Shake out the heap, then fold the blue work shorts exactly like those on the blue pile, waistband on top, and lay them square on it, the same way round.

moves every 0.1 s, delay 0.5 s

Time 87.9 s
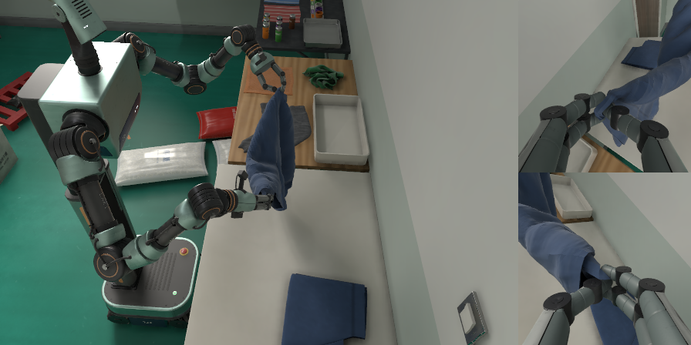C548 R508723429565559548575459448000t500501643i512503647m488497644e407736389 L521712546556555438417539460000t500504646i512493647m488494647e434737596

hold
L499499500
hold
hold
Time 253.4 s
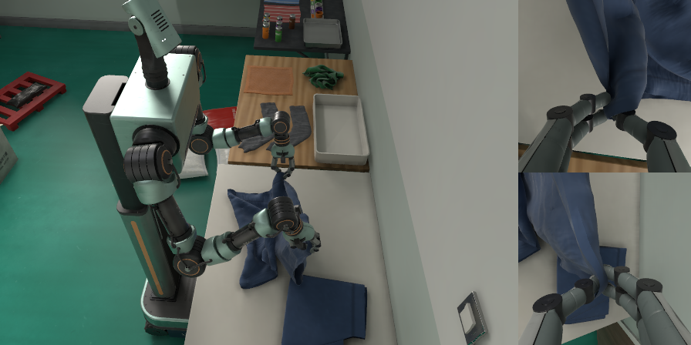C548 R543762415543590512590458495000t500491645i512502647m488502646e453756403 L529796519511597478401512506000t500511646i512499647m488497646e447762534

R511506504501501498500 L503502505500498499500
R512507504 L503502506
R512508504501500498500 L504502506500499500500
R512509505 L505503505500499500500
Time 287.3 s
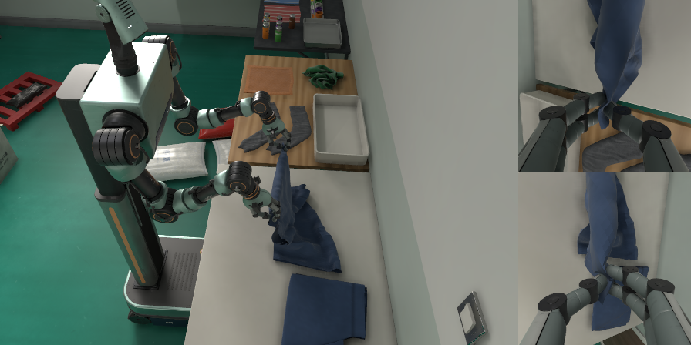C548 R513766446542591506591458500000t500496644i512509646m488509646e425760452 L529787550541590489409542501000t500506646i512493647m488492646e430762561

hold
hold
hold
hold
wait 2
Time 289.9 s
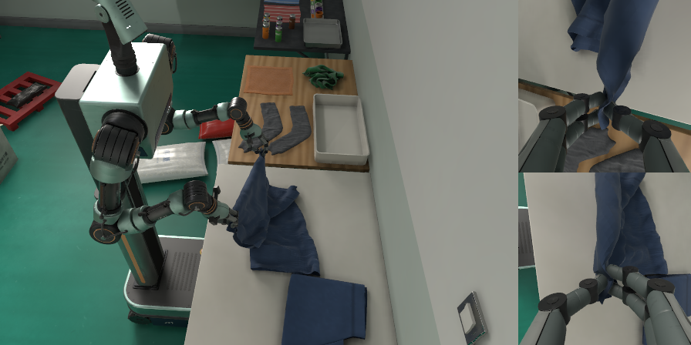C548 R476780449537590523593465489000t500496644i512509646m488509646e384759432 L505797551541590490409542501000t500506646i512493647m488492646e405763563

R483525501500503508500 L487515501502505505500
R484526500500503508500 L487515500502505505500
R485525500500503507500 L488514500502505504500
R486524500500503507500 L489515500502504504500
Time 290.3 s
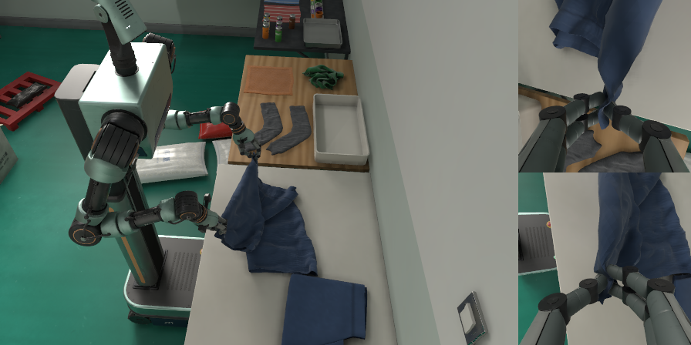C548 R466791449531591526595473484000t500496644i512509646m488509646e372754427 L497804551540591489409541502000t500506646i512493647m488492646e396761563

R488523500500503507500 L490515501502504504500
R490523500500503505500 L491514501502503503500
R492522500500502503500 L492514501501502502500
R492521500 L492514500
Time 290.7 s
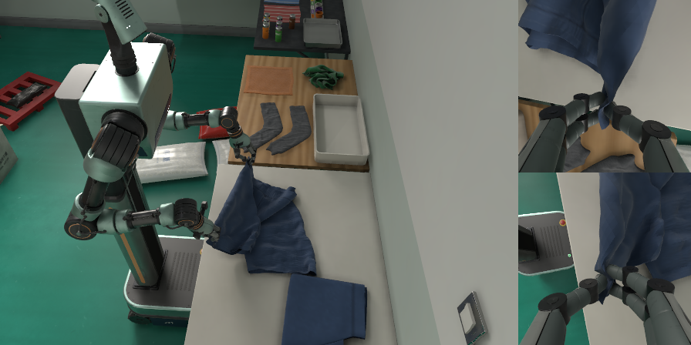C548 R459802449522594525596483479000t500496644i512509646m488509646e367752431 L492810551533594489407534510000t500506646i512493647m488492646e393760563

R493520500 L493514500
R493520500 L494514500
R494519500 L495514501
R495519500 L495514501
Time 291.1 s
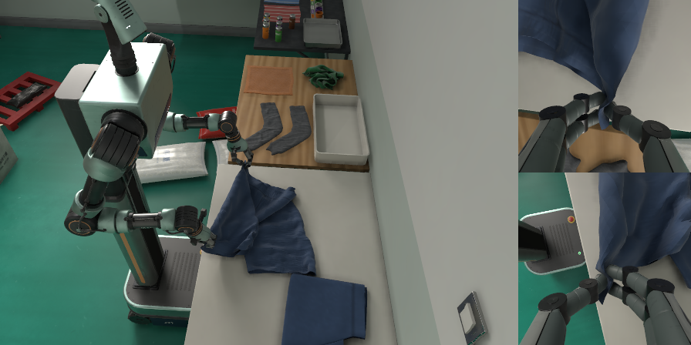C548 R454813449515596524596492475000t500496644i512509646m488509646e366752434 L488817551528596490406529516000t500506646i512493647m488492646e392760563

R497511500 L497509500
R499503500
hold
hold
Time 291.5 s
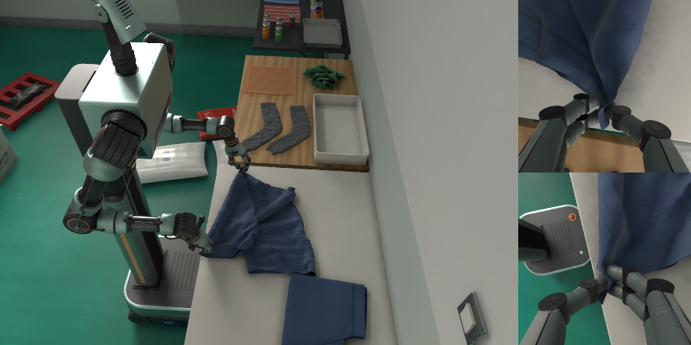C548 R451821449514596524597492475000t500496644i512509646m488509646e365751436 L485823551527596490406529516000t500506646i512493647m488492646e390760562

hold
hold
R501500500
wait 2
L500500500
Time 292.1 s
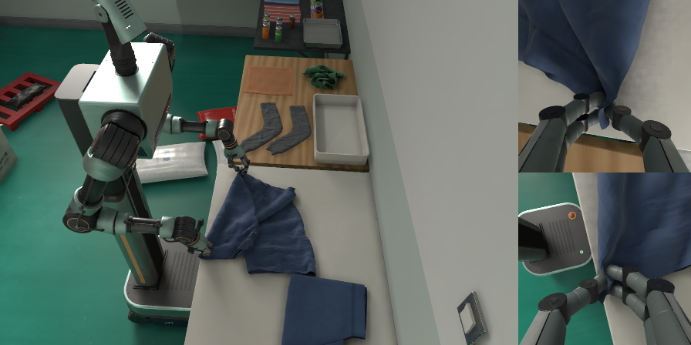C548 R450826449514596524597492475000t500496644i512509646m488509646e365751437 L484826551527596490406529516000t500506646i512493647m488492646e390759562

hold
Lt500470480
Lt500480487i500516491m500514493
Lt500501496i500498497m500498498
Lt500516500i500486500m500486501
Lt500519501i500483501m500484502
Lt500519502i500483502m500484502
Lt500508501i500493501m500493501
Lt500501500m500498500
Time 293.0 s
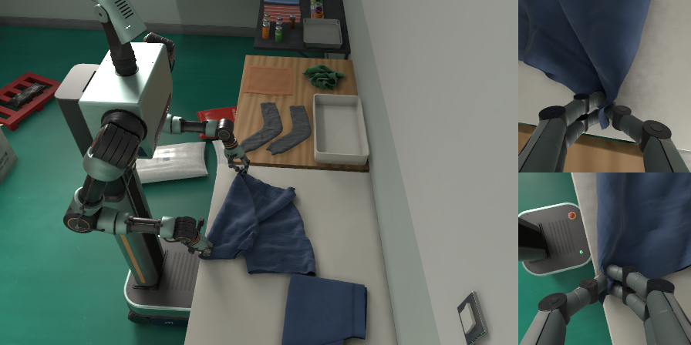C548 R451826449514596524597492475000t500496644i512509646m488509646e365751437 L484826551527596490406529516000t500507645i512493646m488492646e390759562

Li500501500m500501500
hold
hold
hold
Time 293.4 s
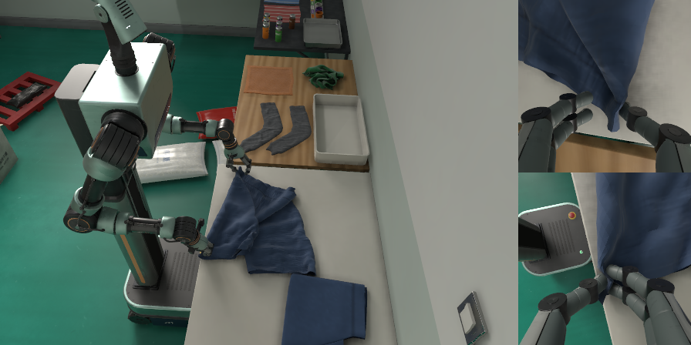C548 R451826449514596524597492475000t500496644i512509646m488509646e365751437 L484827551527596490406529516031t500525646i512477647m488477647e390759562

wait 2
R500498500501499498500 L500488501
R500497499502498496500 L500478501
R500497499502498494500 L500474501
R500497498501499494500 L500476501
R500497499501499495500 L501480501499497501500
R500497500501499496500 L503483500499494501500
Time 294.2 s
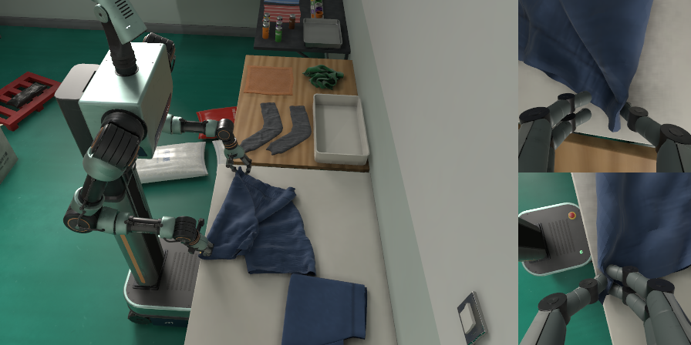C548 R451826449514596524597492475000t500496644i512509646m488509646e365751437 L484826551527596490406529516031t500524646i512476647m488477647e390759562

R500498500501499497500 L509484499498492502500
R501499499501499498500 L514485498498491503500
R501499499501499498500 L520485498498490503500
R501498500501499497500 L524486497498489503500
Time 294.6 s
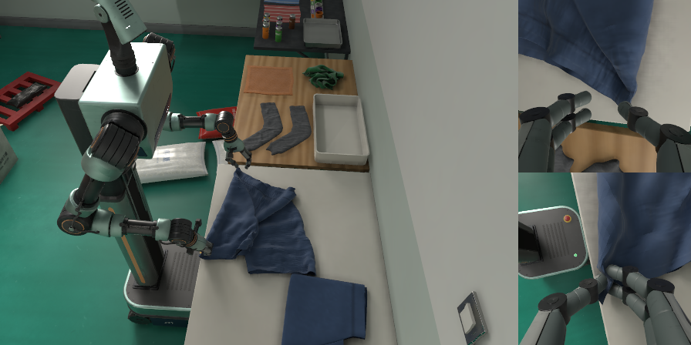C548 R451825448521594527596485477000t500496644i512509646m488509646e362749433 L484816552527596490405529516030t500524646i512476647m488477647e389759563

R500498500501499497500 L528487496497489503500
R499498500501499497500 L531488495497488504500
R499498500501499497500 L531490495498488504500
R500498499500499497500 L530492495498488503500
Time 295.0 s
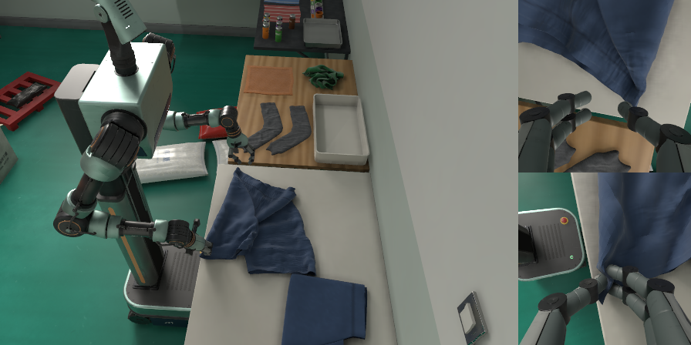C548 R452824448525593529596481478000t500496644i512509646m488509646e361748431 L488809551525596491403526503030t500524646i512476647m488477647e394761563

R500498499500499497500 L527494495498488503500
R500498500501499497500 L525496496498488503500
R500499500501499497500 L522497496498489503500
R499499500501499497500 L522497496498489502500
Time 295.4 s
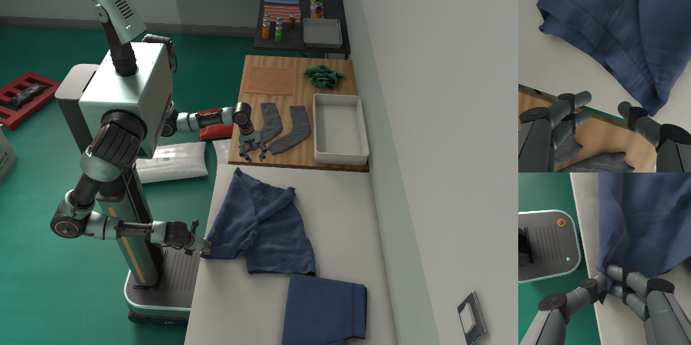C548 R452823448528591531595477480000t500496644i512509646m488509646e360747429 L501804550522597491403520485030t500524646i512476647m488477647e409763560

R499498500 L521498496498490502500
R499498499500499498500 L520498496499490502500
R500499499500499497500 L518498497499490503500
R500499500500499497500 L517498497499491502500
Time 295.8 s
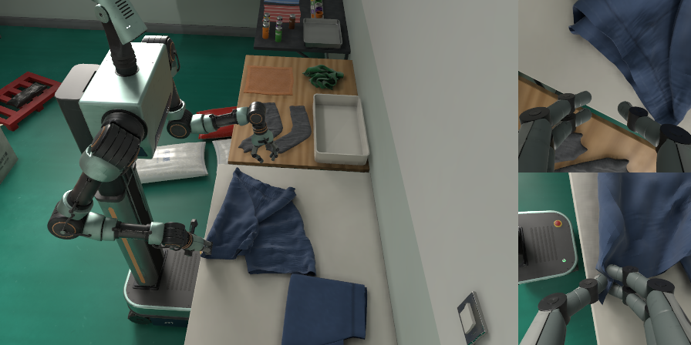C548 R452823448532589532594473481000t500496644i512509646m488509646e358745428 L513802548518598492407515468030t500524646i512476647m488477647e423763557

R499499500501500498500 L516498497499491502500
R500498500501500498500 L515498497499492502500
R499499499500499498500 L514499497499493502500
R499499500500499498500 L513499497499493501500
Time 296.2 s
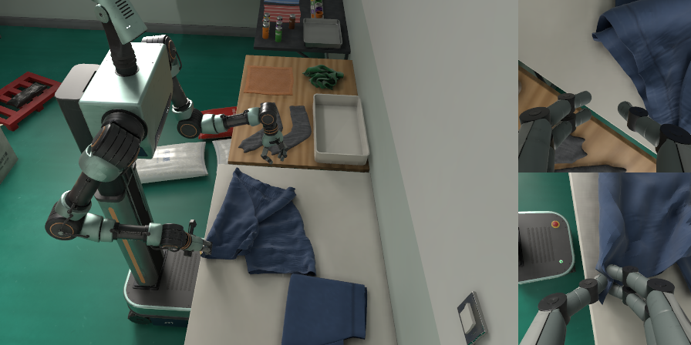C548 R452822448534588533594470482000t500496644i512509646m488509646e358744426 L522802546516598492412510453030t500524646i512476647m488477647e434761556

R499499500 L507499499
L502499500499498500500
hold
L499499501500500500500
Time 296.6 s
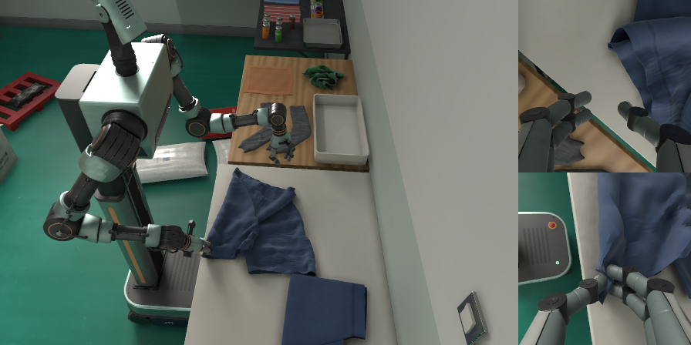C548 R453822448537587534593467482000t500496644i512509646m488509646e357744425 L529801545513599492419506442030t500524646i512476647m488477647e443758555

hold
L499499500
hold
B500500499
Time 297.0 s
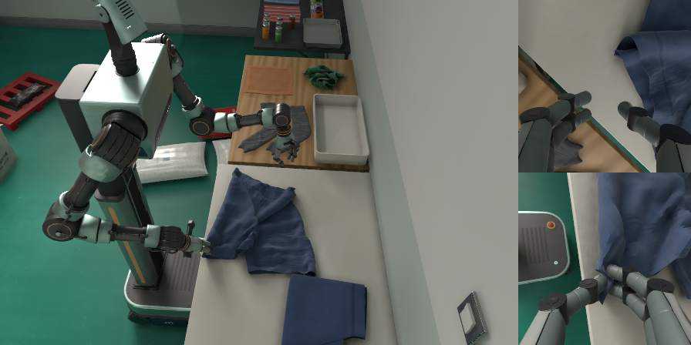C548 R453822448538586534593466483000t500496644i512509646m488509646e356743424 L532801544513599492422505438030t500524646i512476647m488477647e447756554

R499499501 B500501498
R500499501500499500500 B501501496
R500499502 B501501495
R501499502500498499500 B502501493
R501499501500498499500 B502502492
R501499501500498500500 B502503491
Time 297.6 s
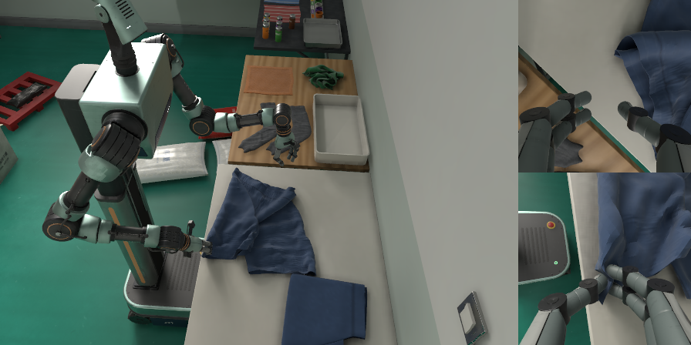C548 R453822448538586534593466483000t500496644i512509646m488509646e356743424 L532801544512599492422505438030t500524646i512476647m488477647e447756554

R501499502500498500500 B502503490
R501499503500498500500 B502503489
R501499503500497500500 B502503488
R501499503500497500500 B503503486
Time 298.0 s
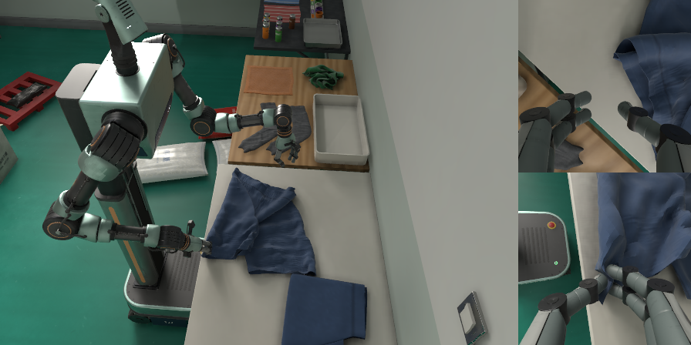C548 R453822448538586534592466483000t500496644i512509646m488509646e356744426 L533801542512599492421505439030t500524646i512476647m488477647e448756554

R501499503500497500500 B504503485
R502500503500497500500 B504503484
R502500503500497500500 B503504484
R502499503500497500500 B503504483
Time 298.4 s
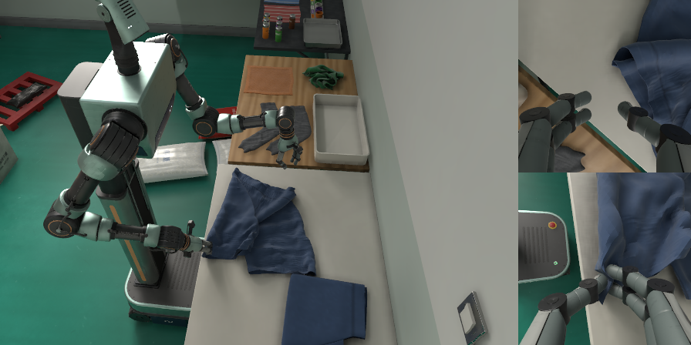C548 R453822448538586534592466483000t500496644i512509646m488509646e356744428 L536801539512599491419505441030t500524646i512476647m488477647e451756553

R501499504500496500500 B504504481
R502499505500496500500 B504505480
R503499504500496500500 B505505479
R503499504500496500500 B505505479
